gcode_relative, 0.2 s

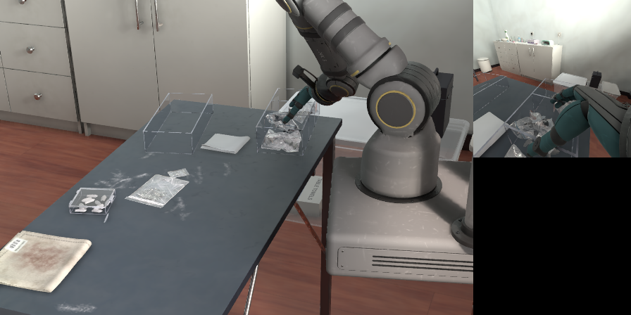R 284 -394 77, 66 -8 -74, -12 -99 0, 75, tips 13 -7 104, 18 80 105, 3 81 106. Base. Camera 138 1190 754, 15 -88 -45, -99 -16 -3

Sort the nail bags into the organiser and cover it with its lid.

G91 G1 X0.1 Y0.1 Z-13.2 A0.0 B0.0 C0.0 S59.3
